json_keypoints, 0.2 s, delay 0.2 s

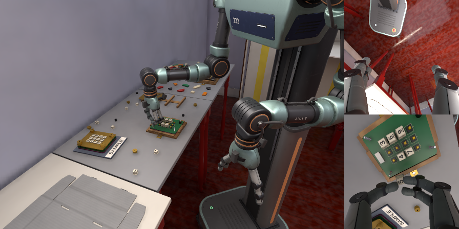R 430 -226 67, 0 0 -100, -40 92 0, 6, tips 0 -15 130, 12 11 132, -12 7 130. L 263 250 115, 0 0 -100, -21 98 0, 126, tips 0 75 145, 12 -74 147, -12 -74 147. Base. Camera 546 602 621, -21 -82 -53, -96 28 -6
{"right": {"points": [429.8, -226.4, 186.5, 435.6, -238.3, 66.5, 425.0, -214.0, 66.5], "thumb": [0.0, -14.7, 129.7], "index": [11.5, 11.1, 131.8], "middle": [-11.5, 6.7, 129.6]}, "left": {"points": [262.6, 250.3, 235.1, 247.0, 321.8, 115.2, 278.0, 179.0, 115.0], "thumb": [0.0, 75.1, 145.4], "index": [11.5, -74.1, 146.5], "middle": [-11.5, -74.1, 146.5]}, "base": [0.0, 0.0, 0.000]}

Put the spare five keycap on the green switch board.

{"right": {"points": [373.6, -255.7, 178.1, 379.4, -263.2, 58.0, 367.4, -247.2, 58.1], "thumb": [0.0, -12.0, 128.5], "index": [11.5, 6.8, 130.0], "middle": [-11.5, 6.8, 130.1]}, "left": {"points": [262.6, 249.9, 235.2, 247.0, 321.5, 115.4, 278.0, 178.7, 115.1]}, "base": [0.0, 0.2, 0.000]}
